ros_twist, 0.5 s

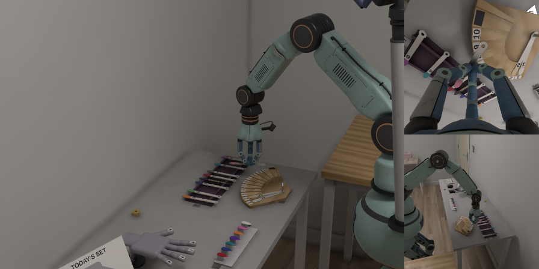R 491 -145 860, -1 2 -100, -34 94 2, 1, tips 0 -9 147, 7 5 147, -5 5 147. Base. Camera -230 1511 1753, 44 -80 -40, -88 -47 -3

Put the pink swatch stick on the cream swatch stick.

twist: {linear: {x: -0.172, y: 0.133, z: -0.002}, angular: {x: -0.02, y: -0.01, z: 0.48}}
gripper: {position: 0.000}
thumb: {thumb_x: 0.000, thumb_y: 0.000, thumb_z: 0.000}
index: {index_x: 0.000, index_y: 0.000, index_z: 0.000}
middle: {middle_x: 0.000, middle_y: 0.000, middle_z: 0.000}
cmd_vel: {linear: {x: 0.000, y: 0.000}, angular: {z: 0.000}}
